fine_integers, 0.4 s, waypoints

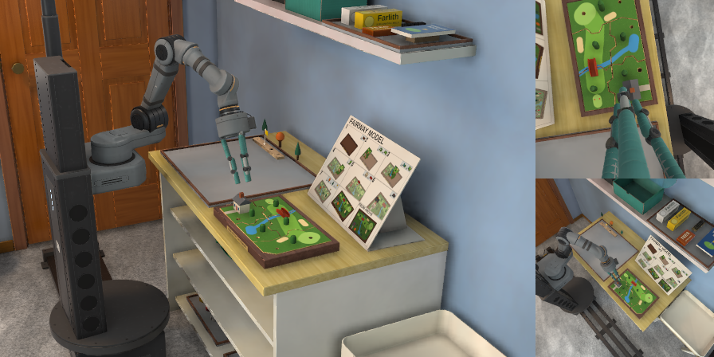R 361 -408 125, 1 -43 -90, -85 -47 21, 29. Base. Camera -504 -2200 975, 43 81 -39, 88 -47 0
36064,-40789,12520,23945,-13424,3180,2907,0,0,0

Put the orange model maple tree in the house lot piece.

46330,-28254,12488,27105,-8818,3156,4805,-2,5,1
